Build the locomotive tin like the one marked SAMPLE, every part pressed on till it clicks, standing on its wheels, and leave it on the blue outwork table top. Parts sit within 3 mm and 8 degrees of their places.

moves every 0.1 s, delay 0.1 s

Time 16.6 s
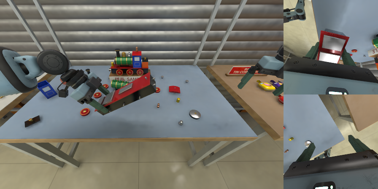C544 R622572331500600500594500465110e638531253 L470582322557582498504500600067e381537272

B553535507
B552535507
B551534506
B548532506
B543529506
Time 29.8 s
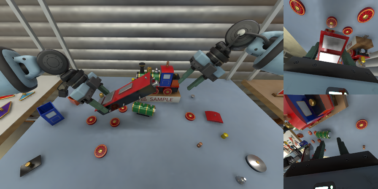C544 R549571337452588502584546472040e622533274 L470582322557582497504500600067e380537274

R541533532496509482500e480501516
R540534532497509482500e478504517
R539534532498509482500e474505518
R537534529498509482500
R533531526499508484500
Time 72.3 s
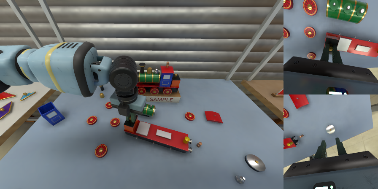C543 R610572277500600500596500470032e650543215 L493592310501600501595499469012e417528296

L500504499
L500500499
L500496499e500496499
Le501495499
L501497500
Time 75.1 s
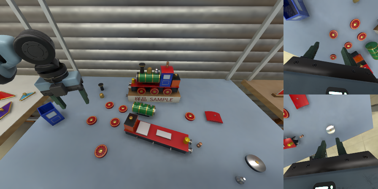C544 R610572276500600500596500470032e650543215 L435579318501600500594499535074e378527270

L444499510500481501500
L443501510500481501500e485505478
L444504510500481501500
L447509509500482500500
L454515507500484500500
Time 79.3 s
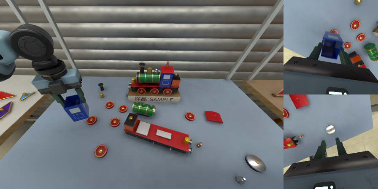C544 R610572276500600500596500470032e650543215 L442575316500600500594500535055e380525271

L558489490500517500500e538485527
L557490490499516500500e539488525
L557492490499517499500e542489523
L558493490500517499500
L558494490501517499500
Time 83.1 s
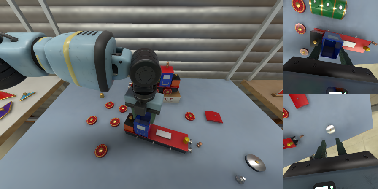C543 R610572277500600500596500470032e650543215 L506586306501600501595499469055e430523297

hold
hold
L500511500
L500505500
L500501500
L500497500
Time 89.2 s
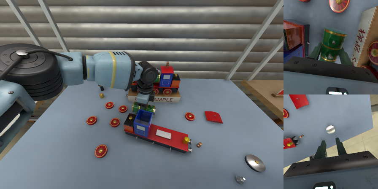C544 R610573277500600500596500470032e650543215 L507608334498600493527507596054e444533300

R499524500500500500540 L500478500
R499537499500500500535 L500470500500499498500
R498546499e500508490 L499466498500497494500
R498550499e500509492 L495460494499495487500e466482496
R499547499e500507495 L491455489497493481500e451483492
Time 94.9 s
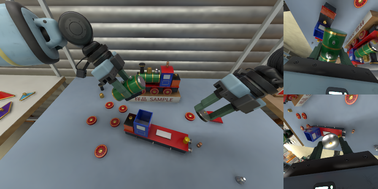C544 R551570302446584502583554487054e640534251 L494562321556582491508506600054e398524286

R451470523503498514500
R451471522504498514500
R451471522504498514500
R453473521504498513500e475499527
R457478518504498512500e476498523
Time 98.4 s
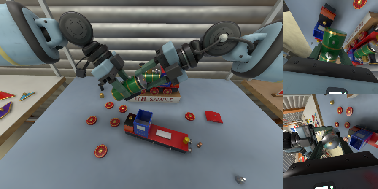C544 R503552319418557504557582497054e615532279 L493563321556583491508506600054e398524286

R491506498
R495504498 L507495498
R499501498 L505497498
R501499498 L503498498
R503498499 L501499499
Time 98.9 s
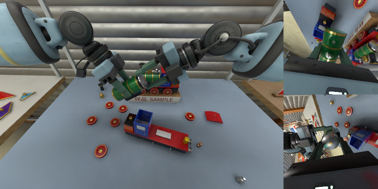C544 R503552319418558504558582497054e615532279 L494562321556582491507506600054e398523286

R503498499
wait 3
L498501501
hold
hold
R501498500
R501498500500499501516
R500499500
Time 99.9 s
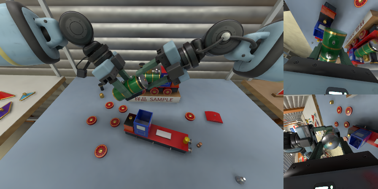C544 R504552319418558504558582497054e615532279 L494562321556582491508506600054e398524286

R499501500
R498502500
hold
hold
hold
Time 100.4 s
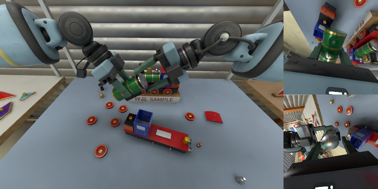C544 R503552319418557503557582498070e615533279 L494562321557582491508506600054e398524286

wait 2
R510495500500500499500e506493494
R522492498500500497500e512492489
R536497495500500492500e518494484 L500499499
R546507492499500487500e520491480 L502499498500500501500
R553512490499500484500e522492477 L508498495501501504500
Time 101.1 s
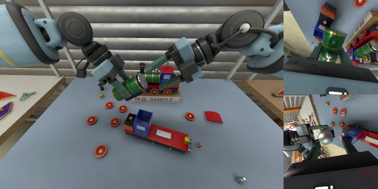C544 R515551317423564503564577498070e620530275 L494562321557582491508506600054e398524286

R556513488499500482500e521495477 L516496489502503508500
R556514489499500482500e519494477 L528499482504506513500
R556515489499500483500 L536506476504507516500
R556516489499500483500 L540510474504507518500
R556516488498500482500 L541514473504508518500e565476507
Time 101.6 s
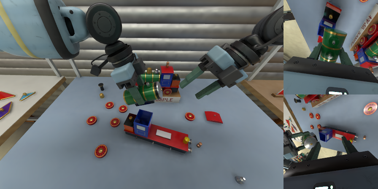C544 R542558312444583503583556497070e631527262 L505563313540591491515503599054e412515290

R556515488498500482500 L540518473504509518500
R556515489499500482500e513499478 L537522475503508518500
R556515489499500482500 L530527480502508517500
R555514489499500482500 L521531485501507515500
R553514490499500484500 L510531492501504508500
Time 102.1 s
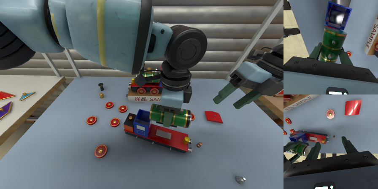C544 R576567306478597501597522496070e639528250 L527575299503600493530506595054e448508292

R548513491499500485500 L503529498
R537510492499500487500 L499526500500500500500
R525506495499499491500 L499522500
R513503498 L500512500
R504501499500500499500
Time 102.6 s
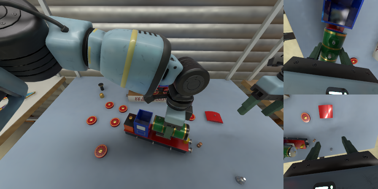C544 R597572302499600500600501496070e644532242 L528590298497600493531507595054e456515293

R500500500
hold
hold
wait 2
L497503500500499500500e498499500
L494507501499499500500e496500501
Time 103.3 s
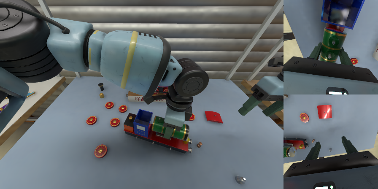C544 R597572302500600500600500496070e644532241 L528590298498600493532507595054e456515294

L495507501
L497506501
L499506500500499500500
L500506500
L500505500
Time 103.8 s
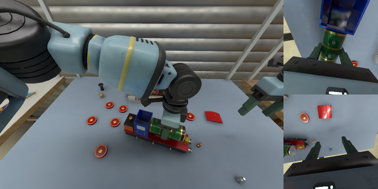C544 R597572302500600500600500496070e644533241 L526593298498600492530508595054e455517294

L500505500
L500505500
L500504500
L500502500
hold
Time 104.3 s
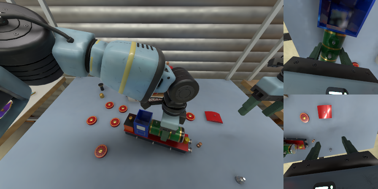C544 R597572302500600500600500496070e644533241 L526596298498600492530508595054e455518295

hold
L500502500
L500505500
L500506500
L500508500
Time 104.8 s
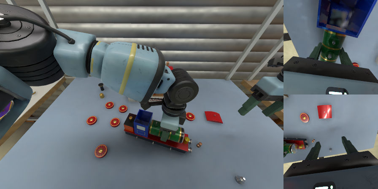C544 R597572302500600500600500496070e644533241 L527597299498600492530508595054e455518295

L500511500
L500513500
L500515500
L500517500
hold
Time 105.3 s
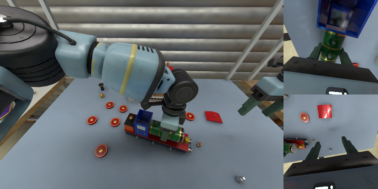C543 R597572302500600500600500496070e644533242 L527597299498600492530508595054e456519296

hold
L500511500
L500505500
L500500500
L500497500
L500496500
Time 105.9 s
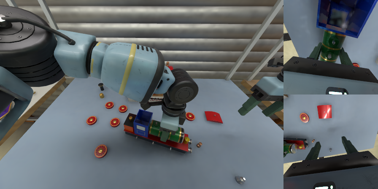C544 R597572302500600500600500496070e644533241 L526597298498600492530508595054e455519295

hold
hold
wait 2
L500501500500500500516
L500502500
L500502500
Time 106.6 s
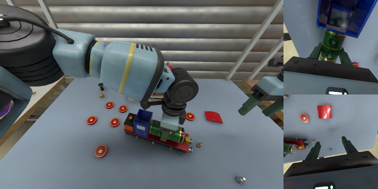C544 R597572302500600500600500496070e644533241 L526596298498600492530508595060e455519295

hold
hold
hold
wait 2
L500489499e501492497
L500477499e499486495
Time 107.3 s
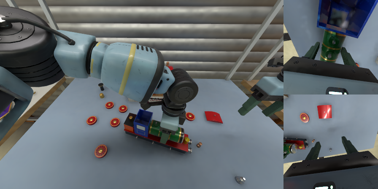C544 R597572302500600500600500496070e644533241 L526597298498600492530508595070e455519295

L500468500e496483494
L497466502500501500500
L487467510500506500500
L476471519501511499500
L465481528501514498500
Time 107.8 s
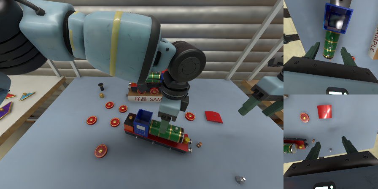C544 R597572302500600500600500496070e644533241 L522579301498600493536507593070e451511293

L458492534500515499500
L454501536500515499500e464508503
L454505536501515499500e464509501
Re499496500 L454508536501516499500e467512501
L455510536501516499500e470515501
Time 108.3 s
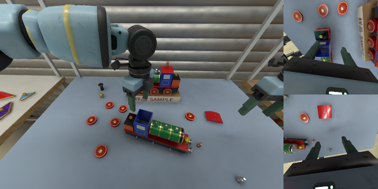C544 R597572302500600500600500496070e644532241 L499577319499600495561505579070e431513294

L455511536501515500500e472514499
L455513535501515500500e475513498
L456514535501515499500
L456514535501516499500
L456515535501516500500
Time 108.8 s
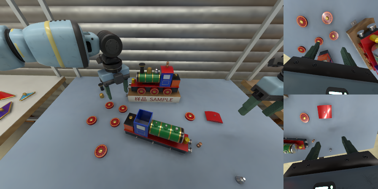C544 R597572302500600500600500496070e644532241 L474584339500600497581502559070e416522293

L457516535501515500500
L457517535501515499500e491513499
L457519534502516499500
L459520533502515500500
L463521530501514500500
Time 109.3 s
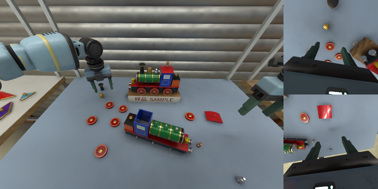C544 R597572302500600500600500496070e644532241 L450594358500600499594500533070e409531293

L478521519501509500500
L491521508501505500500
L499513502
hold
hold
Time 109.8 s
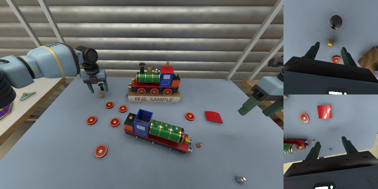C544 R597572302500600500600500496070e644532241 L441603365500600500598500522070e410539295

hold
hold
L500509500500500500491
L500518499
L500521499
L500517500e501505500
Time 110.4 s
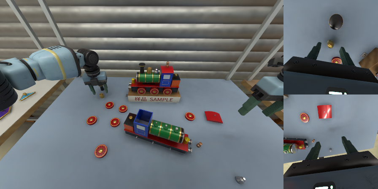C544 R597572302500600500600500496070e644532241 L441607364500600500598500522061e410541295

L500510500
hold
hold
hold
L500500500500500500460
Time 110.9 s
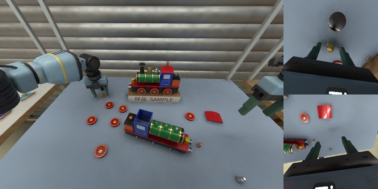C544 R597572302500600500600500496070e644532241 L441611364500600500598500522061e411542295

L500500500500500500460
L500500500500500500460
L500500500500500500462
hold
hold
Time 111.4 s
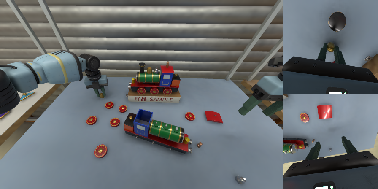C544 R597572302500600500600500496070e644532241 L441611364500600500598500522024e411542295

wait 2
L502488498500501500500
L507476495500502500500
L519468486500504500500
L530468476500506500500
L537469470500508501500e499476496
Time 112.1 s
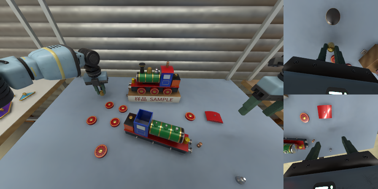C544 R597572302500600500600500496070e644532241 L445603361500600500598500518023e409537294

L540472468499508500500
L542474467499507500500
L542475467499507500500
L543477467499508500500e514483501
L544478467500508500500e516483501
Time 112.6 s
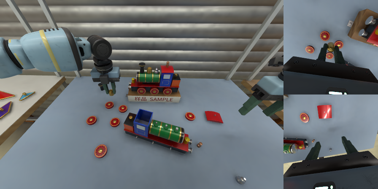C544 R597572302500600500600500496070e644531241 L467587344499600500600501504023e411527293

L544479466500508500500e519485502
L544481466499508499500e522485502
L544482466499508499500
L545483465500508500500
L545485465500508500500
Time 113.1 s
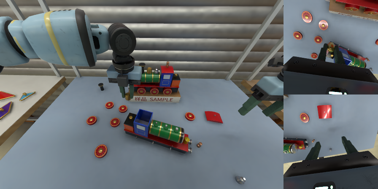C544 R597572302500600500600500496070e644532241 L491576326500600500599500489023e422518294

L545488465499507500500e534488500
L545491465500507500500e537489499
L546495465500508500500e539492498
L542507467500508499500
L534517473500507499500
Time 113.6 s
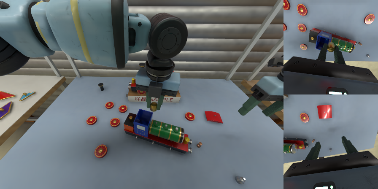C544 R597572302500600500600500496070e644532241 L517570306499600500597501474024e442512294

L520522484
L507522495499502500500
L500514500
hold
hold
